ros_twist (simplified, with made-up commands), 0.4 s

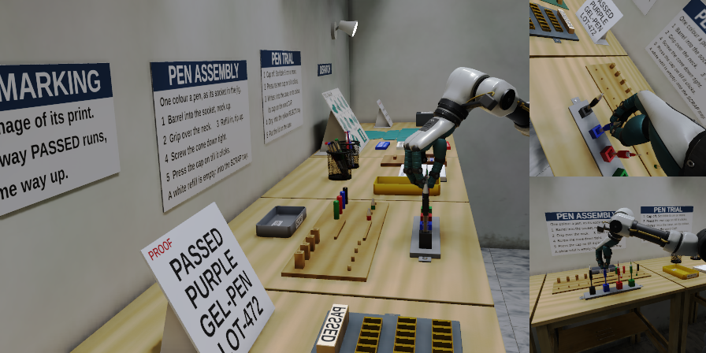R 494 -318 132, 0 1 -100, 90 -45 -1, 2, tips 15 38 124, 23 55 125, 6 54 124, -10 43 56, -22 42 51. Base. Camera 1478 355 394, -62 -76 -20, -77 64 -5

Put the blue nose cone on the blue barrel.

twist: {linear: {x: 0.000, y: 0.000, z: -0.001}, angular: {x: 0.00, y: -0.01, z: -1.88}}
gripper: {position: 0.000}
thumb: {thumb_x: 0.000, thumb_y: 0.000, thumb_z: 0.000}
index: {index_x: 0.000, index_y: 0.000, index_z: 0.000}
middle: {middle_x: 0.000, middle_y: 0.000, middle_z: 0.000}
ring: {ring_x: 0.000, ring_y: 0.000, ring_z: 0.000}
little: {little_x: 0.000, little_y: 0.000, little_z: 0.000}
cmd_vel: {linear: {x: 0.000, y: 0.000}, angular: {z: 0.000}}
